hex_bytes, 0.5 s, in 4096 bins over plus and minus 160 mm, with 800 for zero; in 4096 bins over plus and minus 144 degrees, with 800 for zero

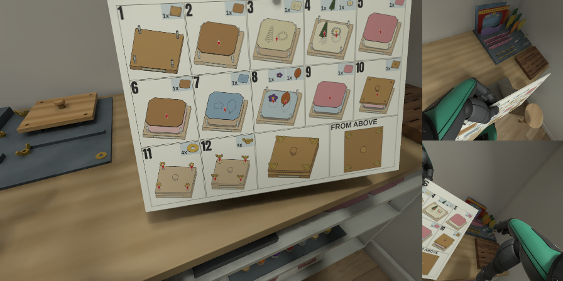R 356 -28 199, 2 91 42, 5 -43 90, 96, tips 15 -12 123, 21 106 124, 4 106 125, -13 107 122, -28 104 102. L 83 3 324, 65 60 -47, -5 -58 -81, 0, tips 15 -39 124, 21 -52 125, 4 -52 125, -12 -50 122, -27 -49 109. Base. Head 3 20. Camera 310, -1 62 79, 100 2 0

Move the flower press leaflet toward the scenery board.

8008008008008008000008008008008008008008008008008008008008008008007456588098318587C3FFF80080080080D7BF81F800800800800800800800800800800800800800800
